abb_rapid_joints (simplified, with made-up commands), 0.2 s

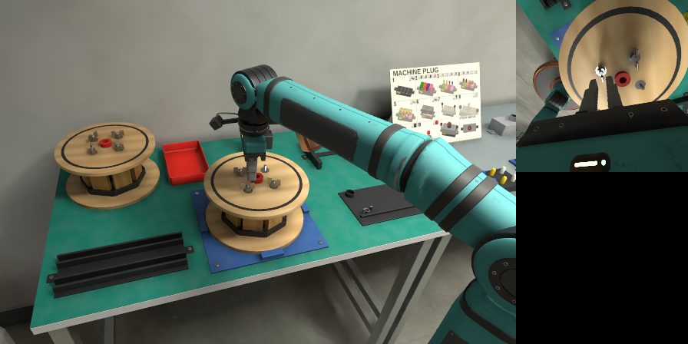R joints -3 -6 97 0 89 124, 592 32 195, 0 0 -100, 86 -51 0, 16. Camera 38 474 728, 61 -51 -60, -61 -79 5
MoveAbsJ [-3.4,-6.2,97.3,0.2,88.8,123.7], v10, fine, tool0;
g_MoveTo 16.2;

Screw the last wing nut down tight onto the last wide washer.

MoveAbsJ [0.3,-7.6,97.2,0.2,90.4,109.1], v150, fine, tool0;
